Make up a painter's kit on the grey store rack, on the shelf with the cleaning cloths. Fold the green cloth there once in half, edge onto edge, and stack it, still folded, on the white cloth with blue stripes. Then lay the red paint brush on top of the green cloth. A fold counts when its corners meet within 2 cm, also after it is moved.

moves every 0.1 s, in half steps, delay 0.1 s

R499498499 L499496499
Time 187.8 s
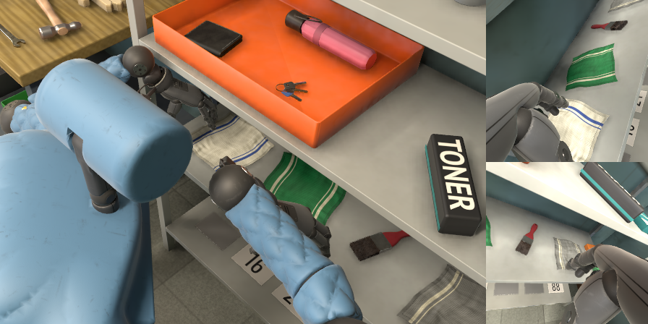C547 R523708389500600500599500516096t517487622i529606624m506607625r482607621e532659315 L469738501500600500401500484096t517513622i529394624m506393625r482393621e376714476

R499504499 L499502499e506506503
R501518499e510522502 L499516499e510526499
R501530499e514532503 L500528500e513540493
R499528499e514532506 L501528499e512538492
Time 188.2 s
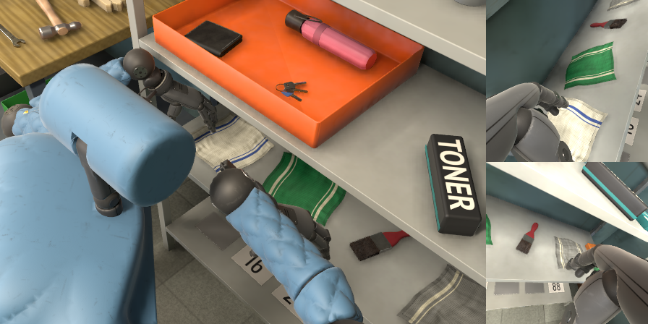C547 R524713390499600500599501516096t517487622i529606624m506607625r482607621e534663316 L469742501500600500401500484096t517513622i529394624m506393625r482393621e377719475

R494510497e507516504 L497514497e506524494
R494500497
hold
hold
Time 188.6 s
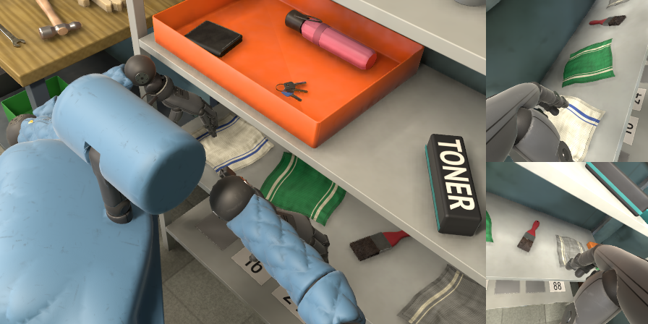C547 R523714389500600500599500516096t517487622i529606624m506607625r482607621e535665316 L469744501500600500401500484096t517513622i529394623m506393625r482393621e378722474

L499498499
hold
Le510514502
L499496499e524540496
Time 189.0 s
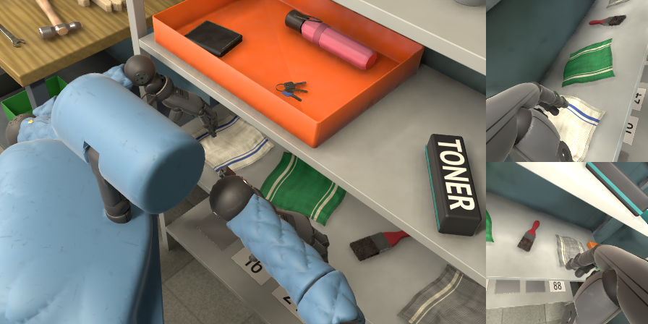C547 R523714389500600500599500516096t517487622i529606624m506607625r482607621e535665316 L469744501500600500401500484096t517513622i529394623m506393625r482393621e378723474

Le536556494
Le540558492
Le543554493
Le545552493
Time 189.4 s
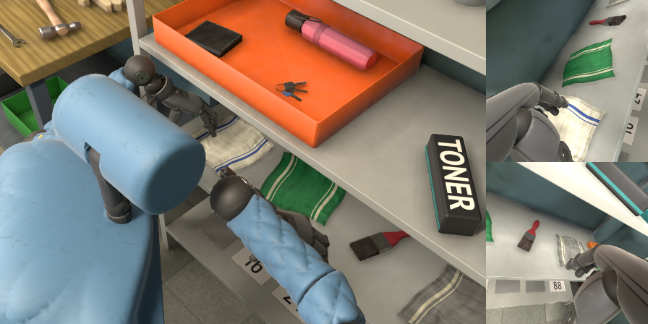C547 R523714389500600500599500516096t517487622i529606624m506607625r482607621e535665316 L469744501500600500401500484096t517513622i529394623m506393625r482393621e384733472

Le551550493
Le554548493
Le555544491
Le557540493
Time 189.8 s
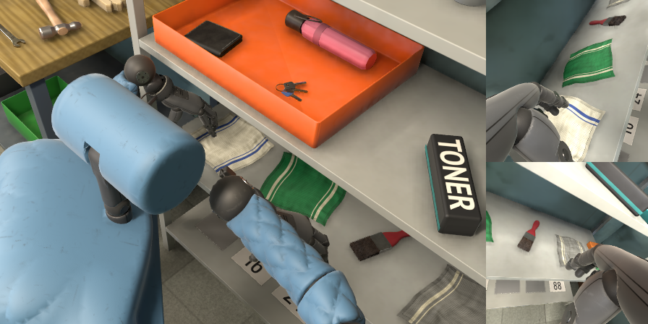C547 R523714389500600500599500516096t517487622i529606624m506607625r482607621e535665316 L469744501500600500401500484096t517513622i529394623m506393625r482393621e395744469

Le545530495
hold
hold
R495510515504492499500t500502501i500498501m500498500r500498500e499496501 L503510497501498499500t500498501i500502501m500502500r500502500e486498491
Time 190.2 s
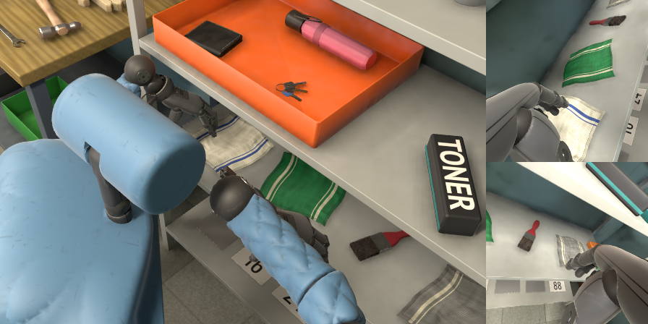C547 R523714389500600500599500516096t517487622i529606624m506607625r482607621e535665316 L469744501500600500401500484096t517513622i529394623m506393625r482393621e404750468

R496526537511484497500t500507502i499493501m500492500r501492500e497494508 L510528496502494496500t500493502i499507501m500508500r501508500e475498477
R496540554516478496500t500511501i499489501m500488500r501488500e502514514 L518544496502490493500t500489501i499511501m500512500r501512500e484512460
R494548564517472495500t500510501i499488500m500488500r501489500e508544520 L526554498503488492500t500490501i499512500m500512500r501512500
R495552568520470495500t500512500i499489500m500488500r501488500e511566517 L537550501503488494500t500488500i499511500m500512500r501512500
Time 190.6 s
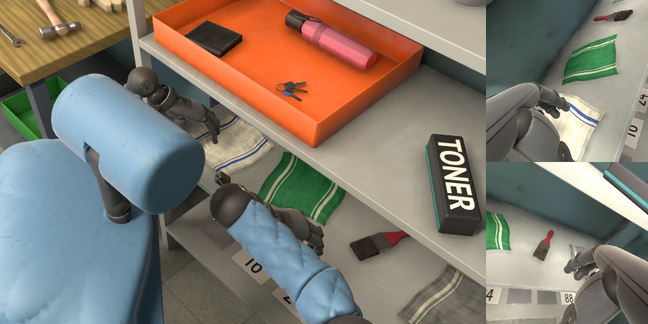C547 R523722399501600508596496529085t517496624i528597625m506598625r483597621e535665319 L473752501503600501402503479085t517504624i528403625m506402625r483403621e400751462

R494552569520470495500t500512500i499488500m500488500r501488500e510568516 L544540505500488497500t500489500i499512500m500512500r501512500
R494554569520470495500t500512500i499488500m500488500r501488500e504562518 L548530510499490501500t500488500i499513500m500512500r501512500
R494554569520470495500t500512500i499488500m500488500r501488500 L552522514500492503500t500488500i499512500m500512500r501512500
R495552568520470495500t500511500i499488500m500488500r501488500 L553516515500492506500t500489500i499512500m500512500r501512500
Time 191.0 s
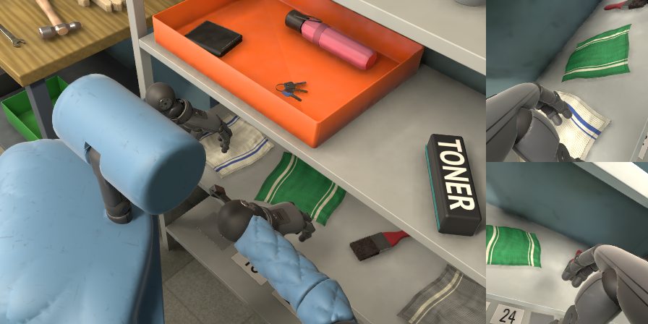C547 R522735418501597524585486551053t517511624i527580625m506581625r484581621e536681324 L485762503503600501405503470053t517489624i527420625m506419625r484419621e407756460

R496550565520472495500t500510500i499490500m500489500r501489500 L551514515500494506500t500490500i499507500m500511500r501511500
R496542554517476498500t500509500i500495500m500495500r500495500 L541508511500496503500t500491500i500505500m500505500r500505500
R498528538511482497500t500502500i500497500m500496500r500496500 L530504508499496501500t500501500i500501500m500501500r500503500
R498512521t500503500 L514500503t500493499i499507499m500503499
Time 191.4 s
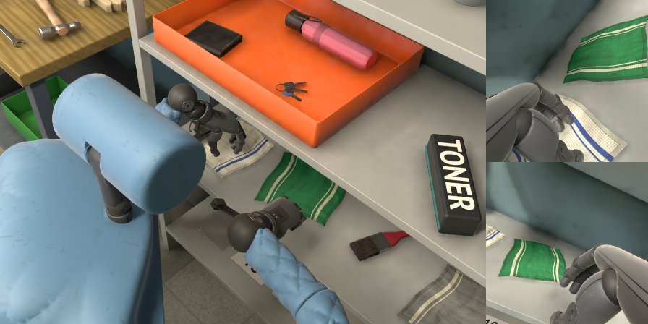C547 R521744429498594534575479563034t517521624i526571625m506572625r485572621e536689327 L493765506500600500406500467035t517479624i526428625m506428625r485428621e414756465

R497502506504498499500i500498500 L503498500t500499500i500502500m500502500
Rt500508498i500495499m500497499 Lt500494499i500503500m500502500r500501500
R500498497t500502500i500499500m500499500 Lt501486497i499507499m500504499
Ri500501500 Lt500499500i500499500m500501500
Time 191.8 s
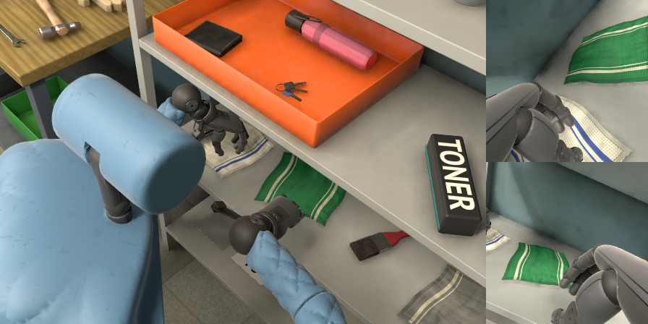C547 R521746431498593536573476564026t517526623i525567624m506569624r485570621e536692327 L495765506500600500406500466026t517474623i525433624m506430624r485430621e415756466

Lm500499500
R497496497m500501500 L497496497m500498501
R497494497 L497494497
Lt500502500
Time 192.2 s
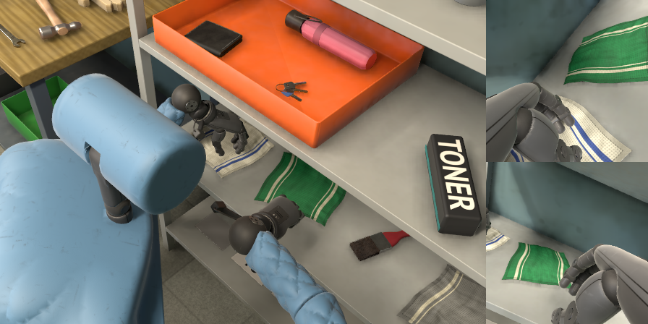C547 R521746431498593536573476564029t517524624i526570625m506570625r485570621e536692327 L494765506500600500406500466029t517475623i526430624m506430625r485430621e415756465

hold
hold
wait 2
R496500498501502504500
R492502500500504511500e500502500
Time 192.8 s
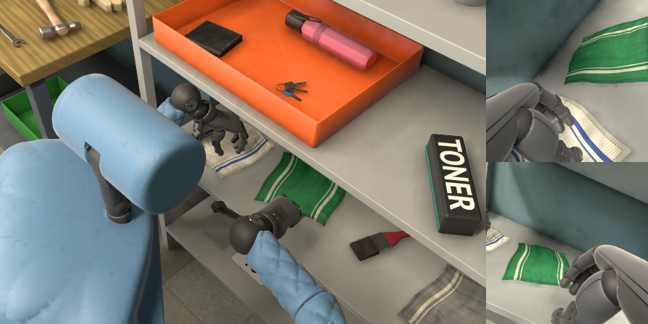C547 R521745431498593536573477564030t517524624i526570625m506570625r485570621e536692327 L494765506500600500406500466030t517477623i526430625m506430625r485430621e415756466

R487506498501506518500e500500500
R482510501502508526500e500502500
R476512501503510533500e500506500
R472512502503514541500e500508500
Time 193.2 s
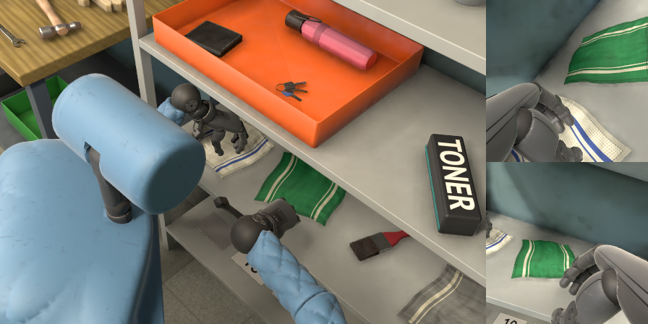C547 R517748431485591538580489560030t517524624i526570625m506570625r485570621e536692327 L494765506500600500406500466030t517477623i526430625m506430625r485430621e415756466

R469512502503520550500e499510499
R465510503503522555500e499510499
R460508505503526561500e500510500
R459504509504532568500e499512501
